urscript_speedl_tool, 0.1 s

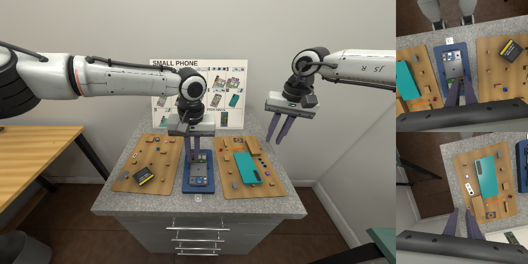R 274 351 378, -1 100 0, -93 -1 36, 22. L -17 383 317, 0 100 0, -100 0 3, 12. Base. Head 0 40. Camera 418, 0 64 77, 100 0 0

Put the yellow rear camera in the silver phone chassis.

speedl(in_tool([0.000, 0.000, 0.000, 0.00, 0.00, 0.00]), a=5) # right
rq_move(210) # right
speedl(in_tool([0.000, -0.003, 0.004, 0.00, 0.00, 0.00]), a=5) # left
rq_move(220) # left
set_base([0.000, 0.000, 0.00])
set_head([0.00, 0.00])
